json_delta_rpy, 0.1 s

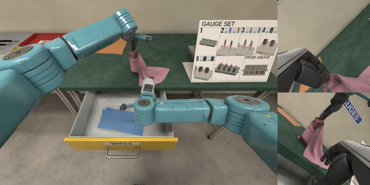R 561 -45 879, 53 -11 -84, 82 -18 54, 46, tips 15 17 124, 21 77 125, 4 77 125. L 737 24 1003, 25 -1 -97, -97 5 -25, 0, tips 15 -45 122, 18 -56 125, 3 -52 122. Base. Head 0 49. Camera 166 0 1311, 66 0 -75, 0 -100 0

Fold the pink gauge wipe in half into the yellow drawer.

{"right": {"position": {"x": 7.7, "y": 5.2, "z": -1.6}, "rotation": {"roll": 0.1, "pitch": -0.2, "yaw": -2.9}, "grip": 0.48}, "left": {"position": {"x": 0.0, "y": -0.3, "z": -2.7}}}
